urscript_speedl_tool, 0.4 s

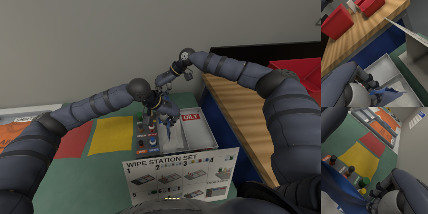R 13 434 448, 0 100 0, -99 0 -13, 0, tips 15 32 125, 22 47 125, 4 46 125, -13 47 122, -28 49 109. L 39 435 269, 0 100 -1, -99 0 -13, 0, tips 16 -38 124, 22 -52 126, 4 -51 125, -13 -48 122, -27 -49 110. Base. Head -8 50. Camera 687, 0 77 64, 100 0 0

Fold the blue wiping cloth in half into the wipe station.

speedl(in_tool([-0.002, -0.105, 0.034, 0.00, 0.00, 0.00]), a=5) # right
rq_move(255) # right
set_thumb([0.000, 0.000, 0.000]) # right
set_index([0.000, 0.000, 0.000]) # right
set_middle([0.000, 0.000, 0.000]) # right
set_ring([0.000, 0.000, 0.000]) # right
set_little([0.000, 0.000, 0.000]) # right
speedl(in_tool([0.001, -0.108, 0.032, 0.00, 0.00, 0.00]), a=5) # left
rq_move(255) # left
set_thumb([0.000, 0.000, 0.000]) # left
set_index([0.000, 0.000, 0.000]) # left
set_middle([0.000, 0.000, 0.000]) # left
set_ring([0.000, 0.000, 0.000]) # left
set_little([0.000, 0.000, 0.000]) # left
set_base([0.000, 0.000, 0.000])
set_head([0.00, 0.00])
